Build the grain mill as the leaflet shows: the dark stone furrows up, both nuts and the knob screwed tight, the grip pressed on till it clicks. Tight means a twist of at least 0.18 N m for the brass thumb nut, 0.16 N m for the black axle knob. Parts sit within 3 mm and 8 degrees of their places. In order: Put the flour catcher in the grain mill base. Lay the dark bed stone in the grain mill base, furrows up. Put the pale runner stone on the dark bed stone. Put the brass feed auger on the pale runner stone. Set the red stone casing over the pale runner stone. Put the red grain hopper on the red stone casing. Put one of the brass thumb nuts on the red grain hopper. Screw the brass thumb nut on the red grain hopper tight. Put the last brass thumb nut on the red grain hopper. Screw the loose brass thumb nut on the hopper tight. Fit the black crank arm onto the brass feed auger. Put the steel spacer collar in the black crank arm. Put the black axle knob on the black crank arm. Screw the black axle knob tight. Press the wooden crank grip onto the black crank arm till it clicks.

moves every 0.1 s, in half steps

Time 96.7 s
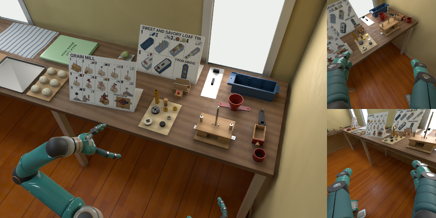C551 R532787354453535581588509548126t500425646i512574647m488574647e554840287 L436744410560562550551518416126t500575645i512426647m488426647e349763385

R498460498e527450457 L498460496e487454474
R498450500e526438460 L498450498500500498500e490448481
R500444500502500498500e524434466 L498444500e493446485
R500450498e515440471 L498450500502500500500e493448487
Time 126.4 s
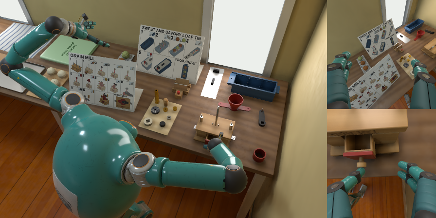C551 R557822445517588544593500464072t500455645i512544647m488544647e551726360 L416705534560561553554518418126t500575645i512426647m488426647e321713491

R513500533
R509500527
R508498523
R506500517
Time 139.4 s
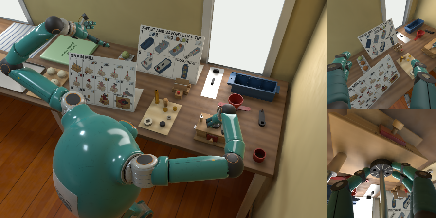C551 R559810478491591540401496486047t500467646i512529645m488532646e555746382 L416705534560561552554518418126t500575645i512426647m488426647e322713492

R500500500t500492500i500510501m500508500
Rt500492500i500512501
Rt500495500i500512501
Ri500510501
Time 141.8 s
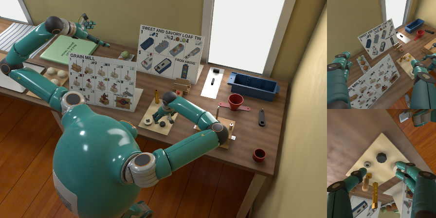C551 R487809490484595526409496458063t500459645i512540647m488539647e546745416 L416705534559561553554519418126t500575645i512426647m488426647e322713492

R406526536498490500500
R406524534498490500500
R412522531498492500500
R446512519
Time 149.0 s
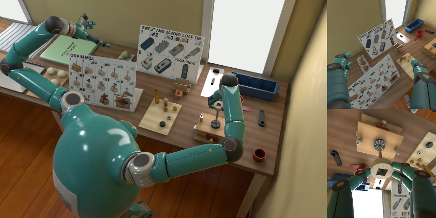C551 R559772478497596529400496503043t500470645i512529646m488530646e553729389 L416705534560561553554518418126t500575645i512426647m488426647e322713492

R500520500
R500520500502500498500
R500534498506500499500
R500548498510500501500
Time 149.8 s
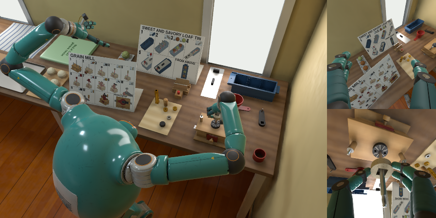C551 R559791478498592539400496503043t500470645i512529646m488530646e555738381 L416705534560561552554518418126t500575645i512426647m488426647e322713492

R500566502506500501500
R500568502
R500554502
R500536502e502510502
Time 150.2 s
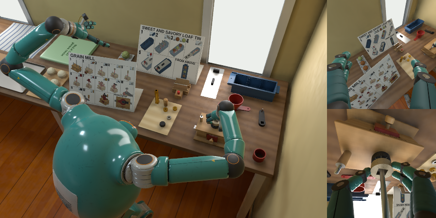C551 R559804478497591541400496503043t500470645i512529646m488530647e555744381 L416705534560561553554519418126t500575645i512426647m488426647e322713492

R500520502
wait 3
Rt500508498i500495499m500493498
R500498502t500503500i500498500m500498500
Rt500499500i500501500m500501500
Rt500498500i500502500m500502500
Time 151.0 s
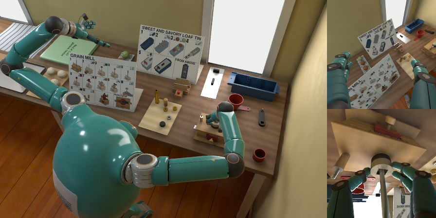C551 R559805478497591541400496503046t500468646i512530647m488531647e555744381 L416705534560561553554518418126t500575645i512426647m488426647e322713492

Rt500497500i500503500m500503500
Rt500496500i500504500m500504500
Rt500492500i500508500m500507500
hold
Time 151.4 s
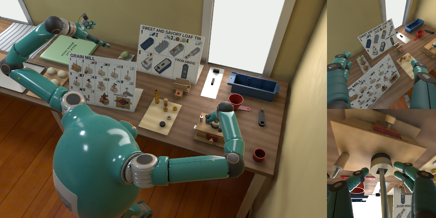C551 R559805479497591541400496503057t500462646i512536647m488537647e555744381 L416705534560561552554518418126t500575645i512426647m488426647e322713492

Rt500496500
R500494498
R501468490
R498438482t500504500i500496500m500496500
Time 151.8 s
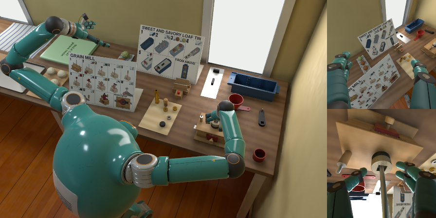C551 R559802478497591541400496503062t500460646i512539646m488539647e555743380 L416705534560561552554518418126t500575645i512426647m488426647e322713492

R483430468t500505500i500495500m500495500
R462440458t500505500i500495500m500495500
R433454463t500505500i500495500m500495500
R412470477t500505500i500495500m500495500
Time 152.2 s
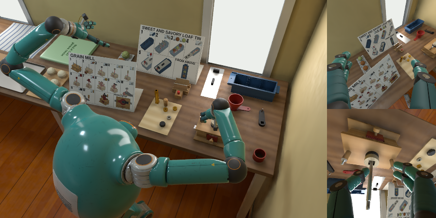C551 R548788470498591541400496503050t500466646i512533647m488533647e555736372 L416705534560561553554519418126t500575645i512426647m488426647e322713492

R405480504500498500500t500501500i500499500m500499500
R406486532500496500500t500504499i500497499m500497499e499486550
R412492555t500502500i500498500m500497500e498494580
R420496570500496500500t500504500i500497500m500497500
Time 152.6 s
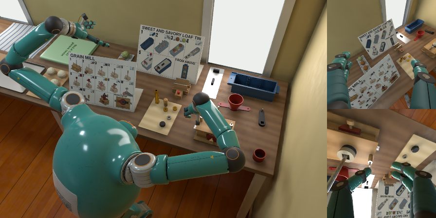C551 R528786478497591541400496501043t500469645i512530646m488530646e554733381 L416705534560561553554518418126t500575645i512426647m488426647e321713492

R427504579500496500500t500507499i500495500m500495500
R429504581500496498500t500500501i500499500m500499500
R429506581500496498500t500498500m500501500
R431508581500496498500
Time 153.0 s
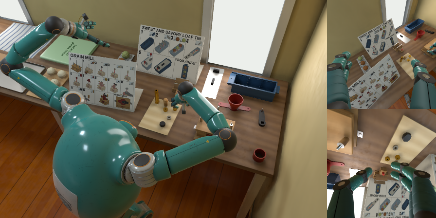C551 R513787496496591541400497498040t500471646i512528646m488528646e550736403 L416705534559561553554519418126t500575645i512426647m488426647e322713492

R431510581502494498500e462504595
R431514581502494500500e456504590
R431518579502494498500e449510585
R431518579502492498500e443512583
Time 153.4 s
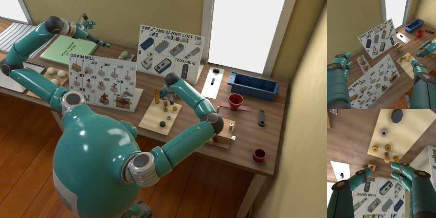C551 R497790513495591541400498493042t500470645i512528646m488529646e541737424 L416705534560561553554519418126t500575645i512426647m488426647e322713492

R429522579502492498500
R431528579502492498500
R431524579504490498500
R436526570502492498500
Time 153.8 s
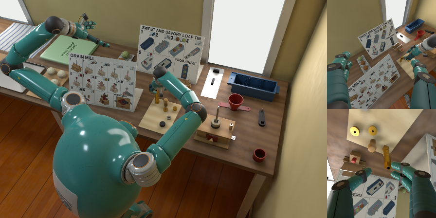C551 R482796531494591541401499486042t500470645i512528646m488529646e526741441 L416705534559561553554519418126t500575645i512426647m488426647e322713492

R461518544
R486506515502498500500
hold
hold
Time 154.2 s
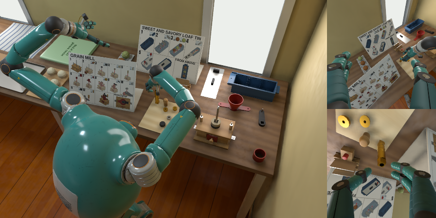C551 R479797534493591542401500485042t500470645i512528646m488529646e519743445 L416705534560561553554519418126t500575645i512426647m488426647e322713492

R502500500
hold
R500510500
R498530502
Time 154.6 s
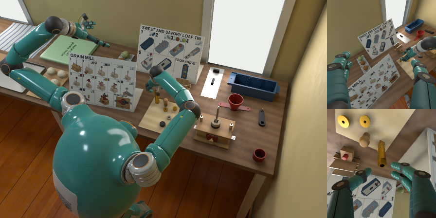C551 R479799534493591542401500485042t500470645i512528646m488529646e520743445 L416705534560561553554518418126t500575645i512426647m488426647e322713492

R498544502
R500542500
R500538500
R498538500
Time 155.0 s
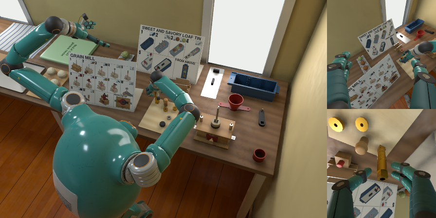C551 R479808535493591542401500485042t500470645i512528646m488529646e519748445 L416705534560561553554518418126t500575645i512426647m488426647e322713492

R498532500t500504500i500496500m500495500
R500518500
Rt500504500i500496500m500495500
Rt500504500i500496500m500495500
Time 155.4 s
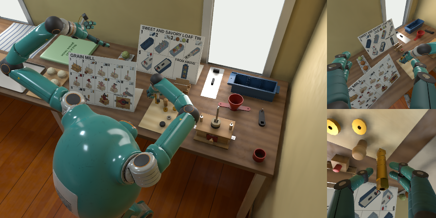C551 R479811535493591542401500485033t500474645i512524646m488524646e519751446 L416705534560561553554518418126t500575645i512426647m488426647e322713492

R500500500t500504500i500496500m500495500
Rt500504500i500496500m500495500
Rt500504500i500496500m500495500
Rt500504500i500496500m500495500
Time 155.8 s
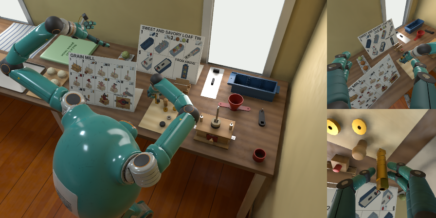C551 R479812535493591542401500485023t500479645i512520646m488518646e519751445 L416705534560561552554518418126t500575645i512426647m488426647e322713492

Rt500504500i500496500m500495500
Rt500504500i500496500m500495500
Rt500504500i500496500m500495500
Rt500499500i500496500m500501500
Ri500496500m500501499
Rt500504499i500499500m500496499
